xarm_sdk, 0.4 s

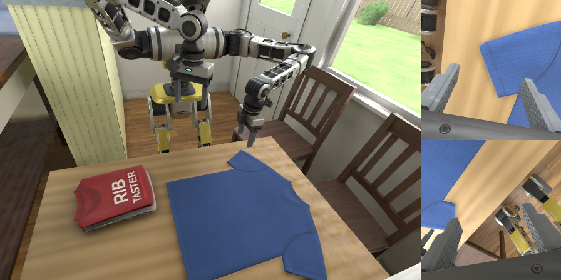R 408 -76 1058, 0 0 -100, -61 -79 0, 73. L 408 149 872, 0 0 -100, 100 0 0, 73. Base. Camera 972 -242 1395, -71 31 -64, 33 94 9
right.set_servo_cartesian([408.0, -75.8, 1057.7, -179.9, -0.1, -37.9])
right.set_gripper_position(563)
left.set_servo_cartesian([408.0, 149.4, 872.4, -179.9, 0.0, 89.9])
left.set_gripper_position(563)
base.move(0.0, 0.0, 0.0)

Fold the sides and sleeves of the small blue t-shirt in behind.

right.set_servo_cartesian([436.6, -103.0, 987.9, -180.1, 0.1, -53.9])
right.set_gripper_position(506)
left.set_servo_cartesian([408.1, 149.3, 859.2, -179.9, 0.0, 90.0])
left.set_gripper_position(506)
base.move(-0.3, 0.0, 0.0)
